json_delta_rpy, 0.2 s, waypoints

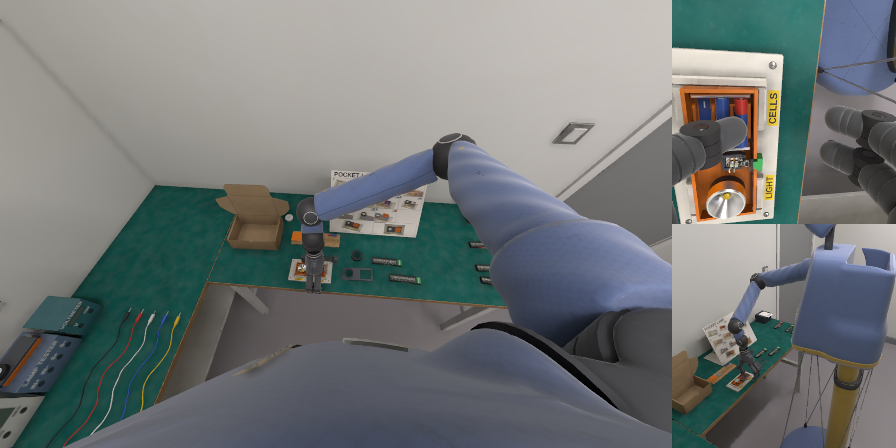R 477 42 42, -16 3 -99, -97 16 17, 58, tips 0 -40 169, 15 40 170, -15 40 170. Base. Head -5 55. Camera 130 -10 935, 57 -5 -82, -9 -100 0

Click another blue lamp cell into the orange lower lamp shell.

{"arm": {"position": {"x": -4.2, "y": 0.4, "z": -0.6}, "rotation": {"roll": -0.6, "pitch": -1.9, "yaw": 0.0}, "grip": 0.28, "thumb": {"thumb_x": 0.0, "thumb_y": 6.0, "thumb_z": -2.0}, "index": {"index_x": 0.0, "index_y": 1.0, "index_z": -0.2}, "middle": {"middle_x": 0.0, "middle_y": 1.0, "middle_z": -0.2}}, "base": {"forward": -0.1, "left": 0.0, "turn_left": 0.0}}
